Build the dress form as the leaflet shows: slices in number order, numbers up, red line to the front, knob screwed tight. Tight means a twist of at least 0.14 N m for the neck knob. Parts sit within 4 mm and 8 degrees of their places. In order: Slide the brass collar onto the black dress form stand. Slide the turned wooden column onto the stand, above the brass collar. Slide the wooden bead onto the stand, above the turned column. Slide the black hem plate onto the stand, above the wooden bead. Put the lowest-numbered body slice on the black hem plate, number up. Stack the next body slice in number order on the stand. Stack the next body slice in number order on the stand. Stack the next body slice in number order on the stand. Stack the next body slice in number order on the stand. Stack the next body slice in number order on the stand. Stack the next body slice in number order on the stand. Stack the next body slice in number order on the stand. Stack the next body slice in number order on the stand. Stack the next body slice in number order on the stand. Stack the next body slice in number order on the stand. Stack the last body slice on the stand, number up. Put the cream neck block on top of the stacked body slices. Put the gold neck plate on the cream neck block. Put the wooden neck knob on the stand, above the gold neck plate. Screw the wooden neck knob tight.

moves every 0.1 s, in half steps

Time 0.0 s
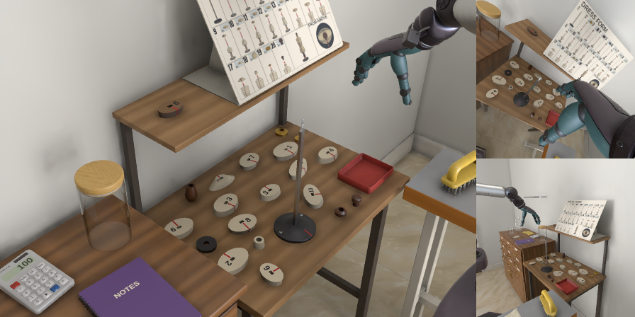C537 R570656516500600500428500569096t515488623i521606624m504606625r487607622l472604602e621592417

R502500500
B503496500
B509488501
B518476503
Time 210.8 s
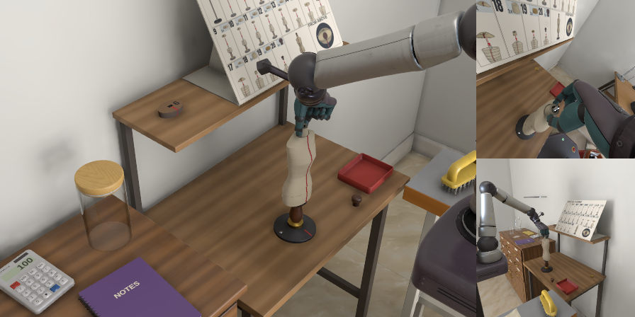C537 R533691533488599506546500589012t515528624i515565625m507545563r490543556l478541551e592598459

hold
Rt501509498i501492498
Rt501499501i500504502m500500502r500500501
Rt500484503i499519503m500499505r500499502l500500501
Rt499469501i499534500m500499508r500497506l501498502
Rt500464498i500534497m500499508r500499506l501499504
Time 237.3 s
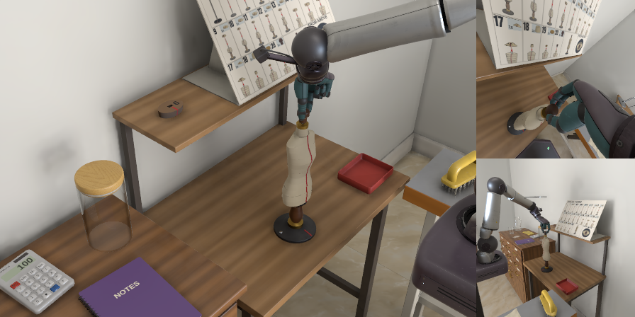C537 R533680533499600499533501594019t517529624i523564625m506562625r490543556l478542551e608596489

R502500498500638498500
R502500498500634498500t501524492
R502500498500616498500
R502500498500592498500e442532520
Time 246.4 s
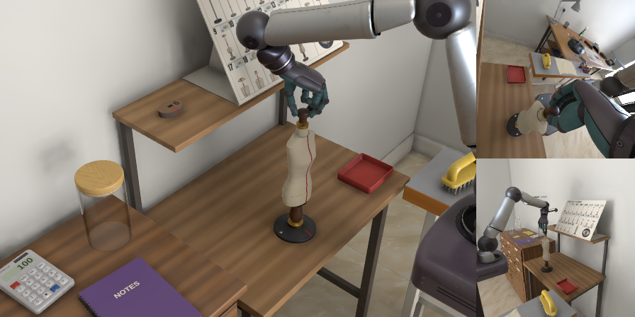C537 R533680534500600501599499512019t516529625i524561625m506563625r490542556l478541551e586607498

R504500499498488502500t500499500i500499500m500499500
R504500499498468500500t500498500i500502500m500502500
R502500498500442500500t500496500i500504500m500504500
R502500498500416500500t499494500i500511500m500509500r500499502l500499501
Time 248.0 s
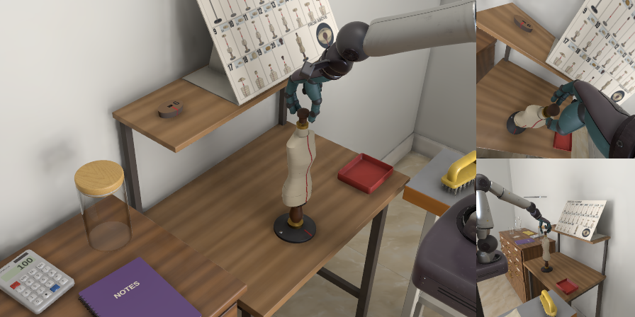C537 R533680533501600500434501575035t515522625i524572626m506572625r490540566l479539559e620592470

R502496502500432502500
R502498502500432502500
R500498502502432502500
R502498500500424502500e502504545
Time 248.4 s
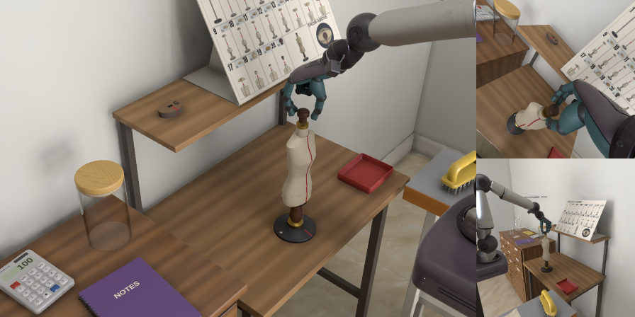C537 R533680533501600500409501542035t515522625i524572626m506572625r490540566l479539559e620592471

R502498500500414502500
R502498500500404502500
R502498500500392502500
R502498498500382502500
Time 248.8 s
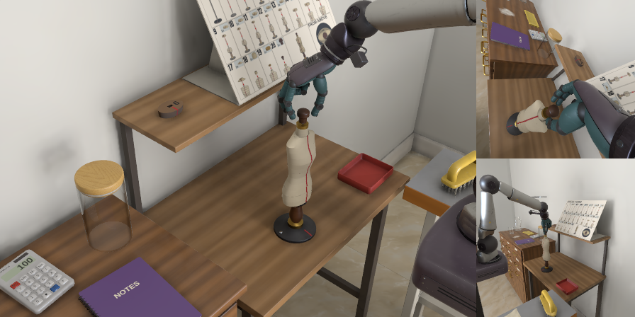C537 R533680533500600500401500484035t515522625i524572626m506572625r490540566l479539559e621594485

R504498499500374500500
R504500501500374500500
R504500501500374500500
R504500501498380498500
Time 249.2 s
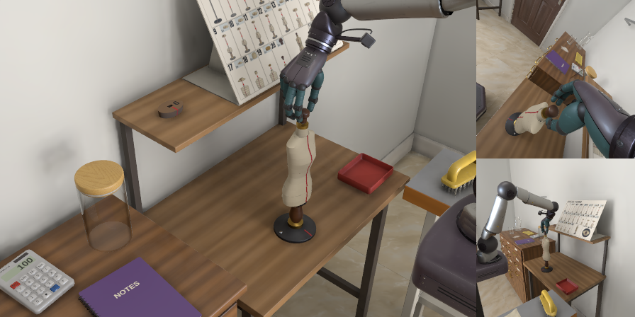C537 R533680533499600501440500420035t515522625i524572626m506572625r490540566l479539559e618603507

R504500501498396498500
R504502501500422498500
R504502501500454498500
hold
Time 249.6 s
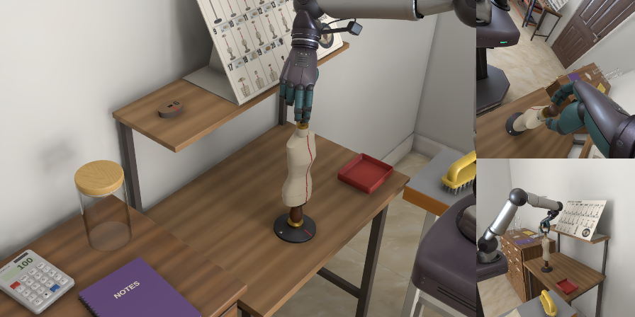C537 R533680533499600500479500402035t515522625i524572626m506572625r490540566l479539559e611611519

hold
hold
Rt500503500i500497500m500498500
Rt500506500i500494500m500495500
R502498498
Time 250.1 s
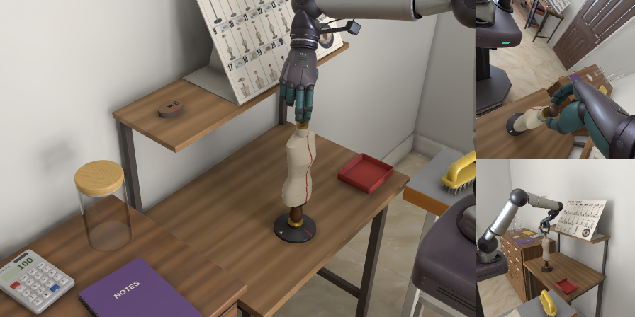C537 R533680533500600500481500402032t515523625i524570626m506571625r490540566l479539559e610611520

Rt500505500i500494500m500495500
Rt500501500i500494500m500495500
Ri500494500m500495500
Rm500499500
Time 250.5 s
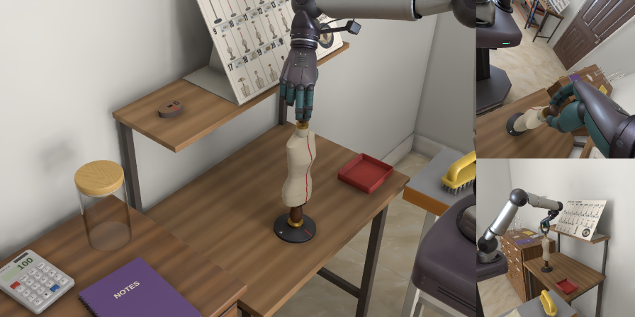C537 R533680533500600500481500402023t515526625i524563626m506565626r490540566l479539559e610611520

Rt501510498i499497499m500497499
Rt502520494i499493497m499493497r500500498l500500498
Rt502524492i498491496m499491496r500500497l501500497
Rt502519494i499491497m500492496
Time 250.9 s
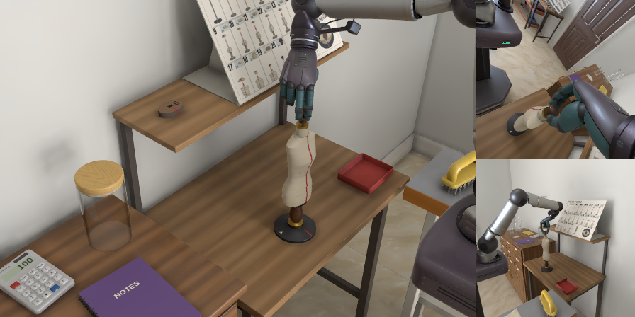C537 R533680533500600500480500402019t515529624i524562625m506564625r490540563l479539557e610611520

R500498498500516500500t502519494m500491496r500500497l501501497
R501498496500540500500i499490497r500500497
R501498496502572500500l500500498
R501498496502602500500t501520494r500500497l500500498
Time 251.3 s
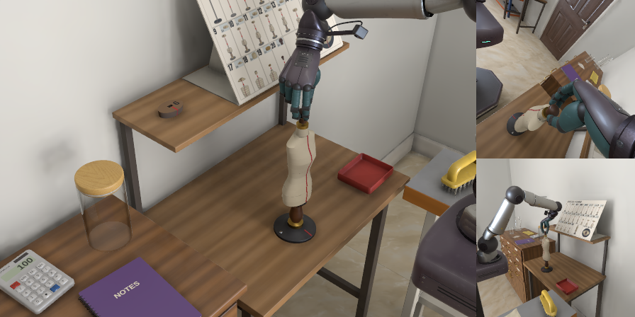C537 R533680533500600500454501411019t515529624i524561625m506564625r490540560l479540555e614608516

R500498498500622502500
R500498498500630502500t502523493i498490497m500490496r500501497l500501498
R500498500500632502500t503525491i497489496m499488495l500501498
R500500500502632500500t504527491i497488496
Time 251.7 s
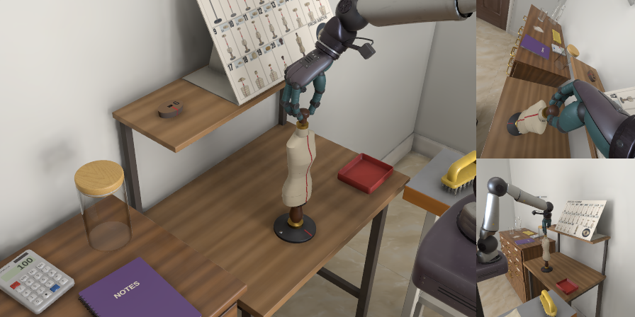C537 R533680533501600500405500470019t515529624i524561625m506564625r491541557l479541552e621597496

R500498500502622500500r499501499l500501499
R500498502502606502500l500501499
R502500502502592502500r499501499
R502500502502584500500
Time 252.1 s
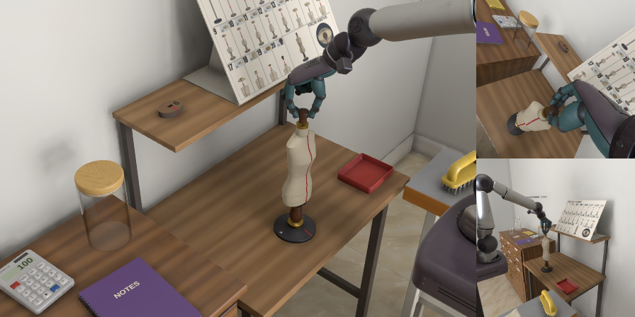C537 R533680533500600500404500528019t515529624i524562625m505564625r490541557l478542551e620593476

R502500502500576500500
R502500502500572500500i498487495r500502499
R502500502500568502500
R502500500502570500500
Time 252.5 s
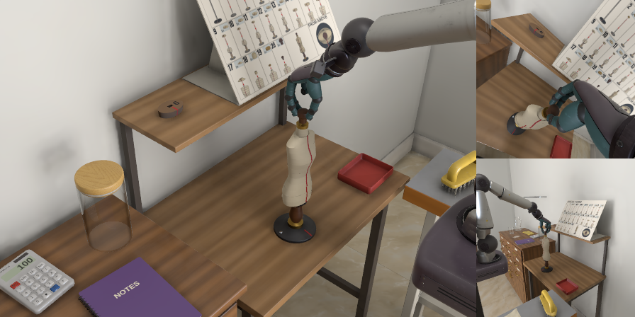C537 R532680533501600499425501566018t516529624i524562625m505564625r490543556l478542551e620592470

R504500501502572500500
R504500503500576500500
R504498503500582500500t502525491m500487495
R504498503500598500500
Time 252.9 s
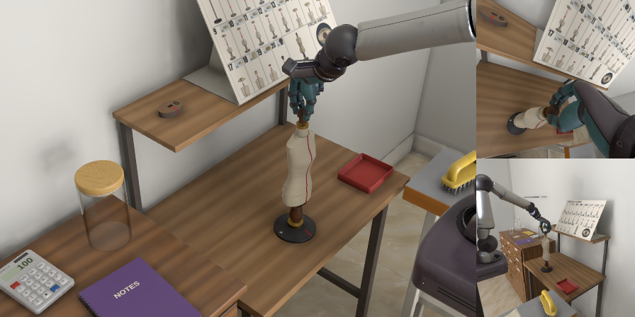C537 R532680533500600499462501592018t516530624i524562625m505564625r490543556l478542551e618592472

R504500503502614500500
R506500503502626500500
R506498503502632500500
R506498503500634500500
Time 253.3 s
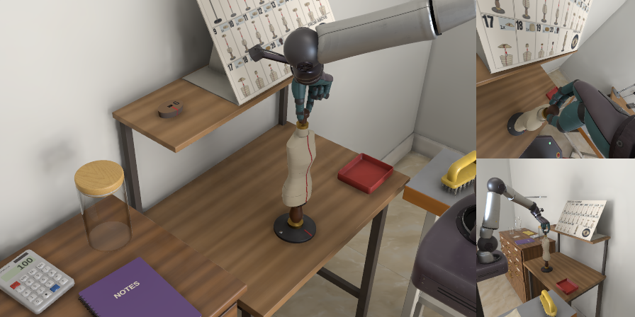C537 R532680534499600500542500591018t516529625i524562625m506564625r490543556l478542551e606595484

R506500501500634498500
R508500501498632498500
R508500499498628498500
R506498499498610500500e442542542
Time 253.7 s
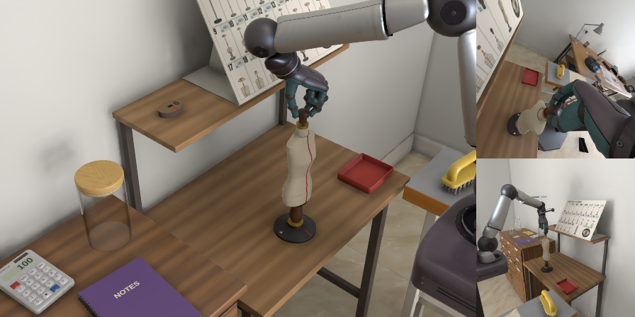C537 R533680534500600501591500542019t516529625i524561625m506563625r490543556l478542551e589603493

R506498499498584500500
R506498499498550500500
hold
Rt501526490m500488495
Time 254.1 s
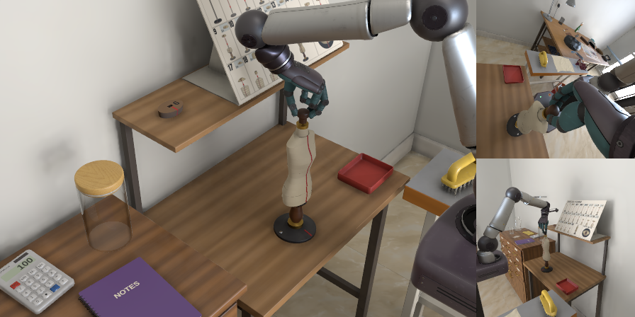C537 R533680534501600501600499505019t516529625i524561625m506563625r490543556l478542551e584607497

hold
hold
R504498499500492502500t500519494i498491497m500492497
R504498499500480502500t500506499i499498499m500498499
R504498499498454502500t500499500i500501500m500501500
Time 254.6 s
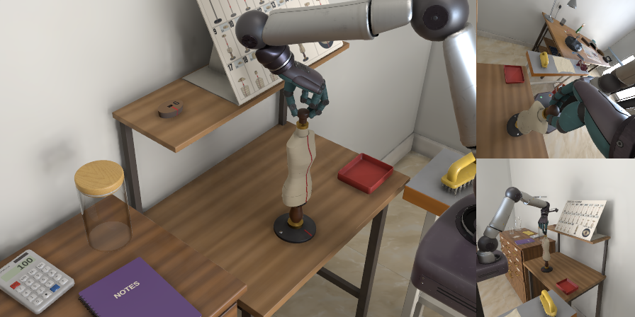C537 R533680534501600501600499509020t516528625i524562625m506563625r490543556l478542551e585607497

R504500499498430502500t500497500i500503500m500504500
R502500498498404502500t499496500i500506500m500506500
R502500498500386500500t499495499i500509500m500507500r500499502l500499501
R500498500500376500500t499496499i500507500r500498506l501498505
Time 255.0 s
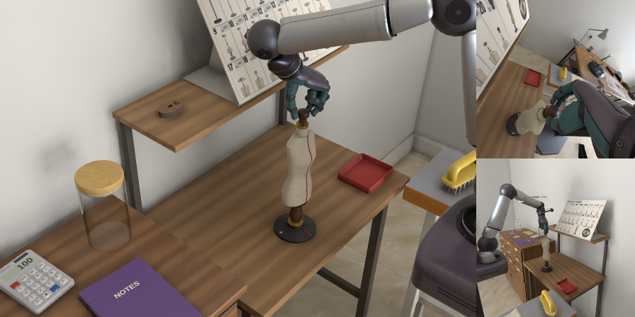C537 R533680534500600500583500556030t516523625i524568625m506569625r490543556l478541551e592601491

R500498500500372500500t499498500r500498504l500498504
R500498498500372500500t499500500r500498507l501498504
R502498498500372500500l501498503
R503498496500374502500t500501500r500500505l501499503
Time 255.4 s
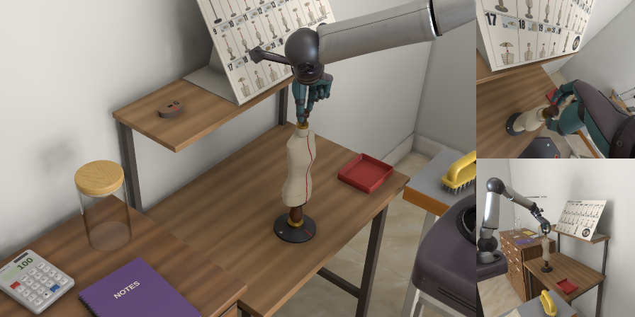C537 R533680534501600500520500598035t515521624i524571625m506571625r490540563l479538556e608595481

R503498496500378502500r500500502
R503496496502394502500
R502496498502410502500r500500501l500501501
R500496500502420502500
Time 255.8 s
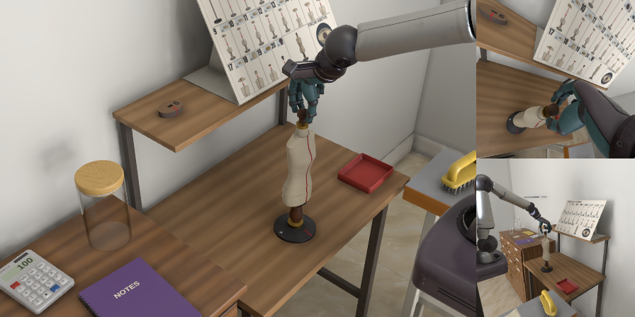C537 R533681533501600499456501590035t515522624i524572625m506571625r490540566l479538558e618592471

R500496500500426502500
R502496502502430502500l500500501
R502496502499432504500
R502498502500432502500
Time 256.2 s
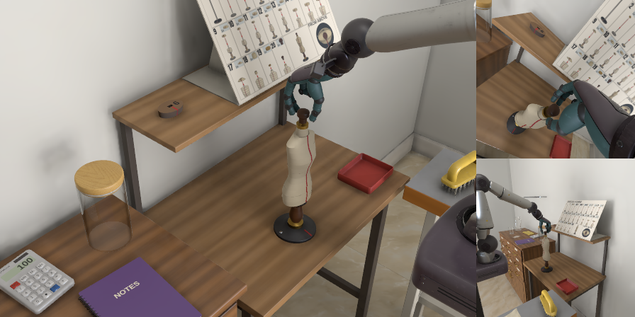C537 R533680533501600500422501562035t515522624i524571625m506571625r490540566l479539560e620592470

R502498502500426502500
R502498500502418502500e498504546
R502496500501412504500
R502496500500400502500
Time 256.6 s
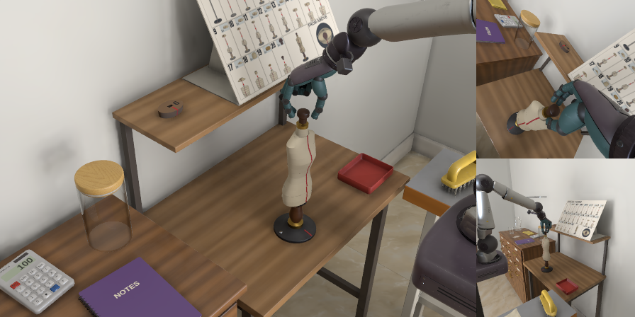C537 R533680533501600500402501520035t515522624i524571625m506571625r490540566l478539560e620593476

R502498500500388502500
R502498500500378502500
R504500501498374500500
R504500499498374500500
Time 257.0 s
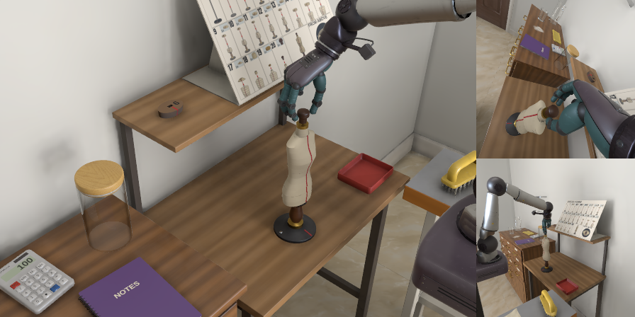C537 R533680533500600501413500451035t515522624i524572625m506572625r490540566l478539560e618597496

R506500499498376500500
R506500501500390500500
R506500501500412498500
R504500501500444498500
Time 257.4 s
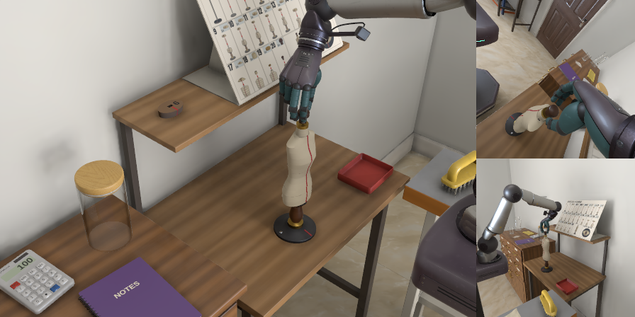C537 R533680533499600500462500407035t515522624i524572625m506572625r490540566l478539560e612607513

hold
hold
hold
hold
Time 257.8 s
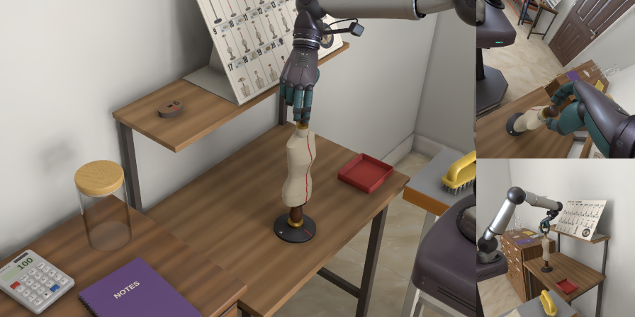C537 R533680533500600500473500404035t515522624i524572625m506572625r490540566l478539560e610609516

Rt500505500i500496500m501495500
hold
Rt500505500i500496500m500495500
Rt500504500i500496500m500495500
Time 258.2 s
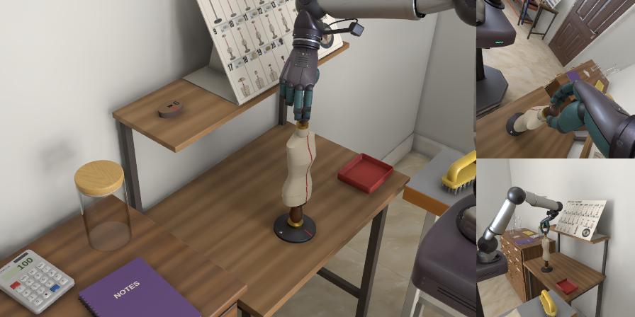C537 R533680533500600500473500404025t515527624i524567625m506566625r490540566l478539560e610609516

Rt500499500i500496500m500495500
Rt500499500i500496500m500498500
Ri500496500m500501500
Ri500496500
Ri500495500
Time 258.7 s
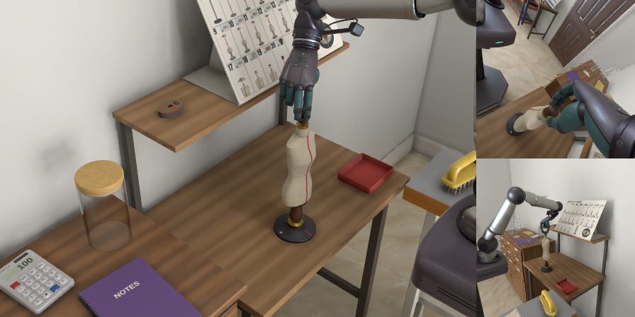C537 R533680533500600500473500404024t515526625i524563625m506565626r490540566l478539560e610609516

Rt501509498i499497499m500495498r500500499l500500499
Rt501515496i499494498m499491497r500500497l501500497
Rt501512497i499496498m499493498
R500500498500510500500t501513497i499494498m500493498r500500497l501501497
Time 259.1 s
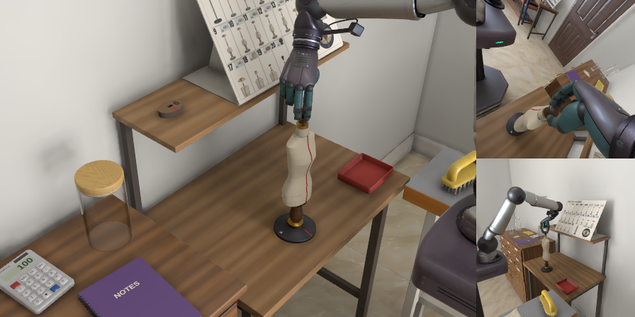C537 R533680533500600500473500404020t515528624i524562625m506564625r490540564l479539557e610609516

R500498498500532500500t501516496i498492497m500492497r500500497l501501497
R500498498502562500500t501517495r500500497
R500500498502594500500m499492497r500500497l500500498
R500500498500616500500r500500497l500500498
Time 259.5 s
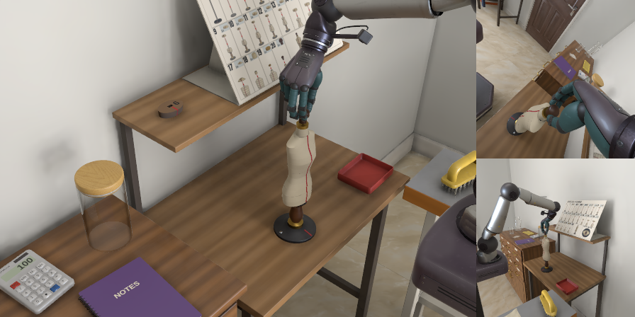C537 R533680533500600500437501422020t515528624i523562625m506564625r490540560l479540554e614604509

R500498500500626502500l500500498
R500498500500630502500m500492497r500501497l500501498
R500500500502630500500
R502500502502622500500
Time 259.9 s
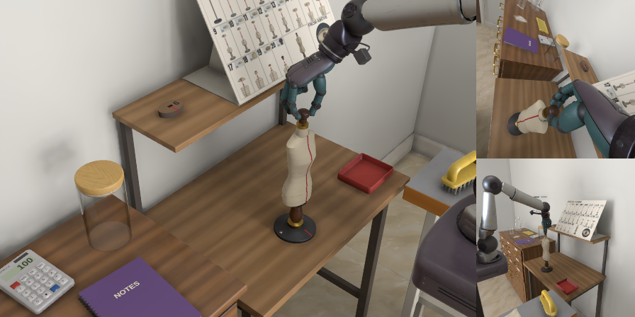C537 R533680533501600500401501490019t515528624i523562625m506564625r490541557l479541552e619595487

R502498502502606502500t501518495m500491497r499501499l500501499
R502498502502590502500t501520494i499491497m500490496
R504500503500580500500t502523492i499489496m500489495r500501499
R502500502500574500500t501516495i499492497m500491496r500501499
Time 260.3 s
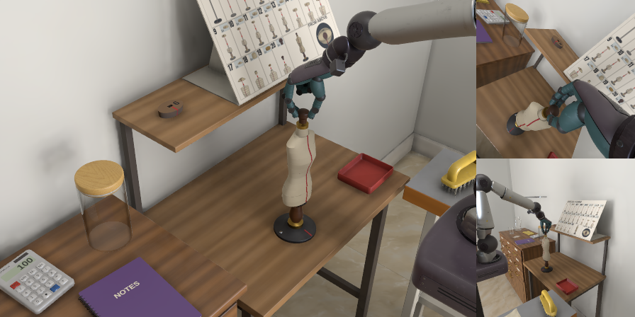C537 R533680533501600500408501539019t515529624i524562625m506564625r490542556l478541551e620592473

R502500500500570500500r500502499
R502498500502568500500t501517495
R504498501500568502500t501521493i498490497m499489496
R504500501500572502500t501518494i498491497m499490496
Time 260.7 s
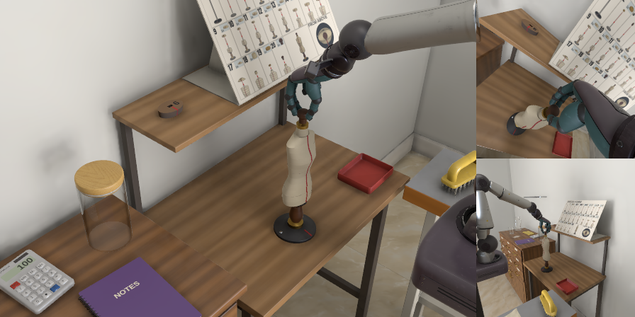C537 R532680533500600499435501576019t515529624i524562625m506564625r490543556l478542551e620592470

R504500503500578500500t501519494m499489496
R504498503502582500500t501518495
R504498503502596500500t501520493i498489496m500488495
R506498503502612500500t502523492i498488496m500487495
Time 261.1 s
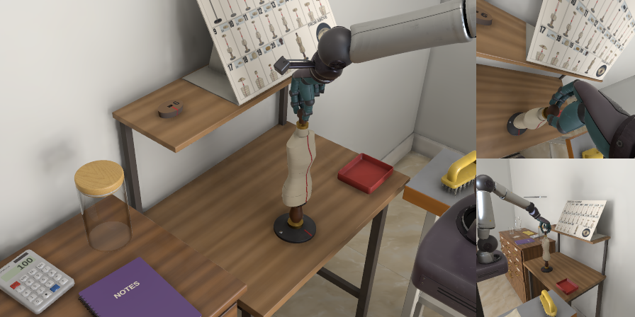C537 R532680533500600500474500597019t515529624i524562625m506564625r490543556l478542551e616593474

R506498503500626500500t501520493i498489496m500488495
R506498503500630500500t501523492i498489496m499487495
R506498501500632498500
R506498501500630498500
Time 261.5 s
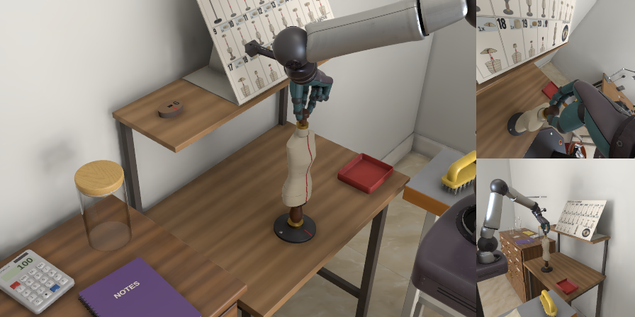C537 R532680534499600500558500582019t515529624i524561625m506564625r490543556l478542551e601597485

R506500499500630498500
R506500499500628500500
R507500497498612500500
R507498497498588500500
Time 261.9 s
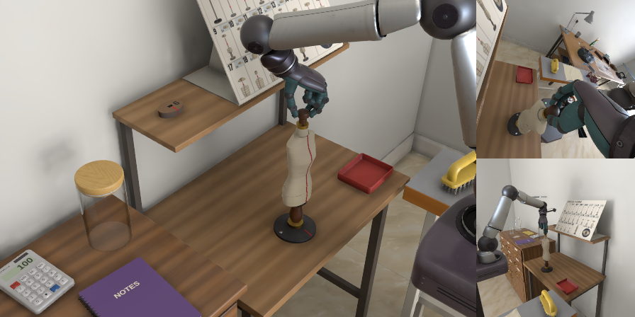C537 R533680534500600501598500522019t515529624i524561625m506563625r490543556l478542551e587604493

R507498497498554500500
hold
R505498497500508500500
hold
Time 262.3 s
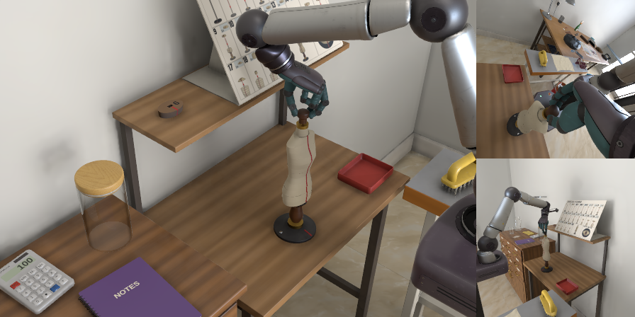C537 R533680534500600501600500504019t515528624i524561625m506563625r490543556l478542551e584607495

hold
R504498499498492500500t501520494i498492498m500491496
R504500499498480500500t500508498i499497499m500496498e510496502
R504500499500454500500t500499500i500501500m500501500
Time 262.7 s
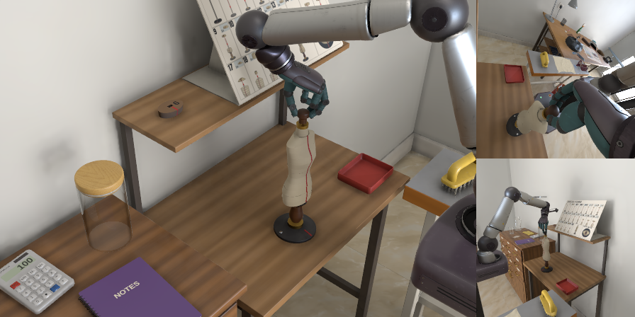C537 R533680534500600500599500510020t516528624i524562625m506563625r490543556l478542551e584606495

R504500499500428502500t499497500i500503500m500503500
R502498498500402502500t499496500i500505500m500505500
R502498500500384500500t499495500i500508500m500507500r500499502l501498502
R500498500500376500500i500507500r500498506l500498505
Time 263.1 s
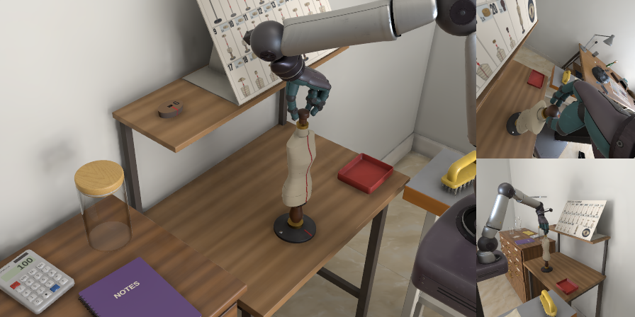C537 R533680534500600500577500563031t515523624i524568625m506569625r490543557l479540552e592601490

R502498500502372500500t500498500r500498504l500499504
R500498498502370500500r500498506l500499503
R502498498502370500500t500501500r500499505
R503498496502372500500r500499505l501500502
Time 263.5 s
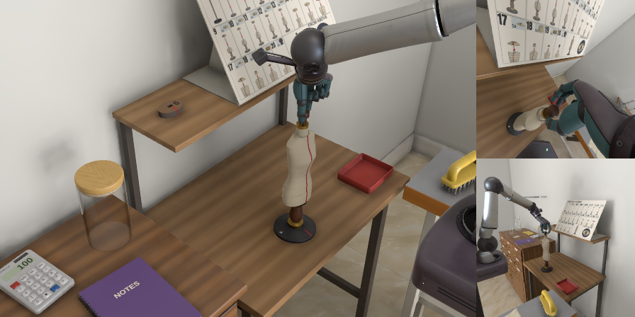C537 R533681534500600499511501599035t515522624i524571625m506571625r490540564l478539556e607594480

R503498496502378500500r500500502l501500502
R503496496502392500500r500500501
R502496498502408502500l500500502
R502496500502420502500
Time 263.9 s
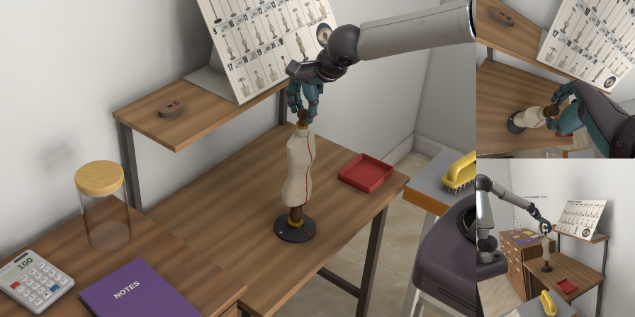C537 R533681533501600499450501587034t515522624i524571625m506571625r490540566l479539558e618592471

R502498500502426502500l500500502
R502496500502428502500
R502498500502432502500
R502498502502432502500
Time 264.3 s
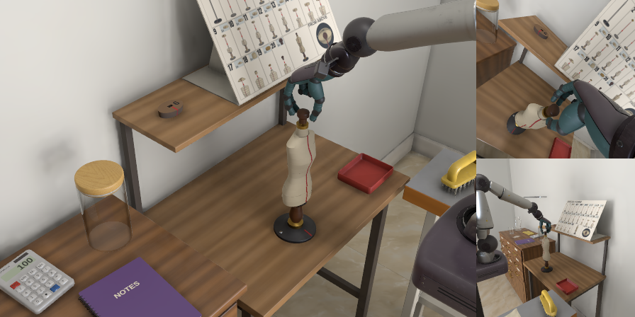C537 R533681533501600500419501558034t515522624i524571625m506571625r490540566l479539560e620592470

R502498500500428502500
R502498500500418502500e497504548
R502496500500410502500
R502496500500396502500
